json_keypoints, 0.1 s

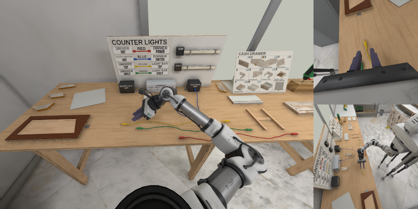R 673 81 68, 4 76 -65, 100 -6 0, 26. Base. Head -4 41. Camera 254 -6 510, 75 -5 -66, -7 -100 0
{"arm": {"points": [667.6, -10.4, 146.1, 650.1, 81.9, 68.1, 695.7, 79.4, 68.2]}, "base": [0.0, 0.0, 0.000], "head": [-0.070, 0.715]}

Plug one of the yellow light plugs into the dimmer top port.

{"arm": {"points": [668.5, -7.1, 143.7, 650.7, 85.1, 65.6, 696.2, 82.7, 65.7]}, "base": [0.2, 0.0, 0.000]}
